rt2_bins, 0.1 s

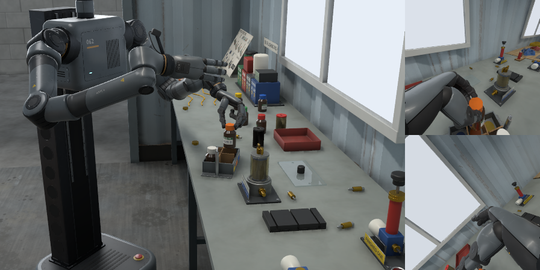R 614 -66 403, -8 97 -22, 100 7 -7, 96, tips 17 -13 122, 29 106 123, 6 107 125, -18 107 121. L 609 114 161, 23 -54 -81, -94 -34 -4, 24, tips 17 -22 124, 25 -65 125, 6 -62 125, -14 -43 57. Base. Camera 1397 -1333 692, -50 80 -33, 85 53 0

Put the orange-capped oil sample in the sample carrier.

0 128 128 128 128 128 128 0 128 128 128 128 128 128 128 128 128 128 128 128 128 128 124 128 128 128 230 128 128 128 128 128 128 128 128 128 128 128 128 128 128 128
